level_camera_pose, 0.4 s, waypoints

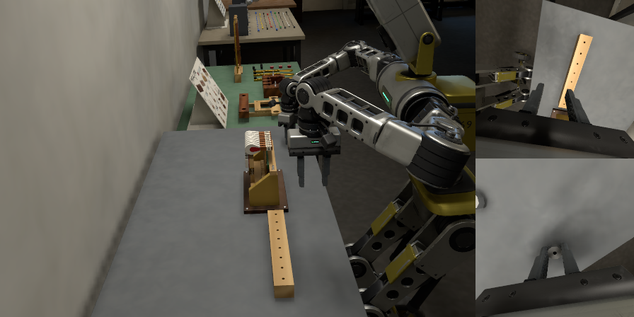R 159 729 1646, 0 100 0, 50 0 87, 25. L 142 522 945, 0 100 -1, -100 0 1, 42. Base. Camera 1522, -3 43 90, 100 6 0
R540682662500600500550500587025 L536630486500600499400500501042 B500500500

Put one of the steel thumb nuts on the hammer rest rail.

R539676659500600500549500587012
